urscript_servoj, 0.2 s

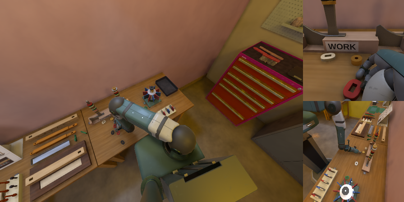R joints -40 88 98 -60 56, 439 370 -1, 2 67 -74, 100 -2 1, 29, tips 17 16 107, 16 78 107, 6 43 74. Torso joints 780. Base. Camera 5 150 978, 51 -18 -84, -33 -94 0
servoj([-0.7041, 1.5324, 1.7067, -1.0398, 0.9811])
rq_move(177)
set_thumb([0.017, 0.016, 0.107])
set_index([0.016, 0.078, 0.107])
set_middle([0.006, 0.043, 0.074])
set_torso([0.780])
set_base([0.000, 0.000, 0.0000])

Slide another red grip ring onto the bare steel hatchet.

servoj([-0.7074, 1.4444, 1.7224, -0.8243, 0.7256])
rq_move(175)
set_thumb([0.016, 0.016, 0.107])
set_index([0.016, 0.077, 0.107])
set_base([0.000, 0.000, -0.0001])
